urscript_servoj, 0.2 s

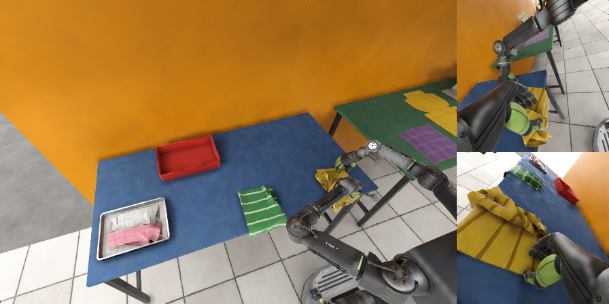R joints 73 28 -73 48 108 -68 -61, 613 -165 817, -5 4 -100, 30 95 2, 32, tips 15 23 124, 21 70 126, 4 71 125, -13 71 121, -27 73 109. L joints 76 35 -74 115 78 -59 22, 407 -18 928, -11 -15 -98, -50 86 -8, 32, tips 15 -23 125, 21 -70 126, 4 -70 125, -12 -71 122, -28 -73 109. Torso joints 354. Base. Camera 58 747 1909, 64 -20 -74, -31 -95 -2
servoj([1.2814, 0.4843, -1.2802, 0.8341, 1.8831, -1.1877, -1.0658]) # right
rq_move(170) # right
set_thumb([0.015, 0.023, 0.124]) # right
set_index([0.021, 0.070, 0.126]) # right
set_middle([0.004, 0.071, 0.125]) # right
set_ring([-0.013, 0.071, 0.121]) # right
set_little([-0.027, 0.073, 0.109]) # right
servoj([1.3307, 0.6103, -1.2939, 2.0022, 1.3643, -1.0372, 0.3779]) # left
rq_move(170) # left
set_thumb([0.015, -0.023, 0.125]) # left
set_index([0.021, -0.070, 0.126]) # left
set_middle([0.004, -0.070, 0.125]) # left
set_ring([-0.012, -0.071, 0.122]) # left
set_little([-0.028, -0.073, 0.109]) # left
set_torso([0.354])
set_base([0.000, 0.000, 0.0000])

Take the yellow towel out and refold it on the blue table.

servoj([1.2747, 0.4854, -1.2788, 0.8352, 1.8818, -1.1835, -1.0692]) # right
set_middle([0.004, -0.071, 0.125]) # left
set_ring([-0.012, -0.072, 0.122]) # left
set_base([0.000, 0.000, 0.0001])
